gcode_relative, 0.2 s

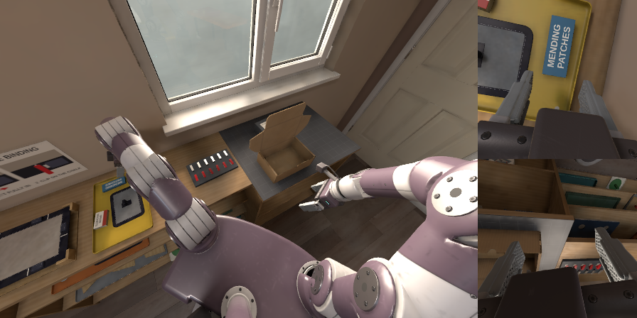R 331 -130 193, 7 36 -93, -95 31 5, 94. L 164 743 96, -40 30 -87, 60 80 0, 61. Base. Head 23 54. Camera 8 31 774, 54 23 -81, 39 -92 0

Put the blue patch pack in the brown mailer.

T2 G91 G1 X-7.6 Y5.1 Z-6.3
